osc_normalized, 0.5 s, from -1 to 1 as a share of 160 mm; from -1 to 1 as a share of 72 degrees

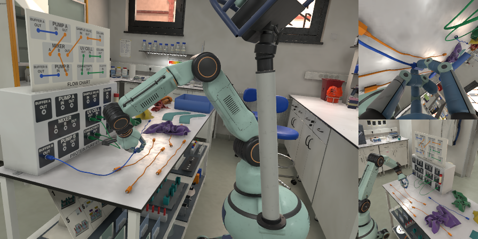R 435 78 60, 3 -67 -74, 4 -74 67, 18, tips 0 28 102, 11 -1 141, -12 -3 142. Base. Camera 10 928 455, 27 -93 -25, -95 -29 8

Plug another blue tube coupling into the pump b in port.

[0.065, 0.051, 0.125, 0.010, 0.003, 0.063, 0.78, 0.000, 0.000, 0.000, 0.000, 0.000, 0.000, 0.000, 0.000, 0.000, 0.000, 0.000, 0.000]
